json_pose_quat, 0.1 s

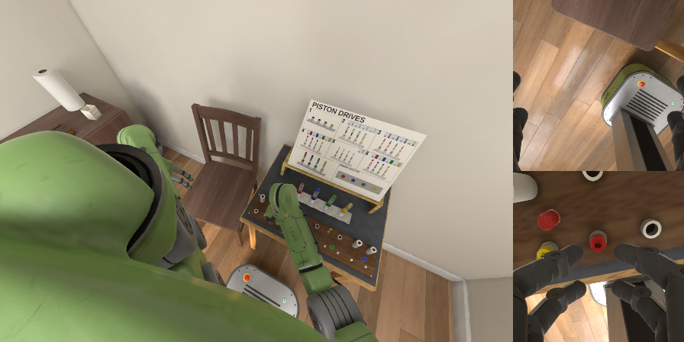R 359 79 46, 0 0 -100, -20 -98 0, 24, tips 19 -20 146, 18 21 146, -18 19 146, -18 -20 146. L 259 505 184, 0 0 -100, 51 -86 0, 126, tips 18 74 147, 18 -74 147, -18 -74 147, -18 74 147. Base. Camera 94 35 830, 49 26 -84, 47 -88 0
{"right": {"position": [0.359, 0.079, 0.046], "rotation": [0.002, 0.995, -0.100, -0.001], "gripper": 0.024, "thumb": [0.019, -0.020, 0.146], "index": [0.018, 0.021, 0.146], "middle": [-0.018, 0.019, 0.146], "ring": [-0.018, -0.020, 0.146]}, "left": {"position": [0.259, 0.505, 0.184], "rotation": [0.001, 0.965, 0.263, 0.001], "gripper": 0.126, "thumb": [0.018, 0.074, 0.147], "index": [0.018, -0.074, 0.147], "middle": [-0.018, -0.074, 0.147], "ring": [-0.018, 0.074, 0.147]}, "base": [0.000, 0.000, 0.000]}

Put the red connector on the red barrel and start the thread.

{"right": {"position": [0.360, 0.079, 0.045], "rotation": [0.000, 0.995, -0.100, 0.002], "ring": [-0.018, -0.019, 0.146]}, "left": {"position": [0.259, 0.504, 0.185]}}
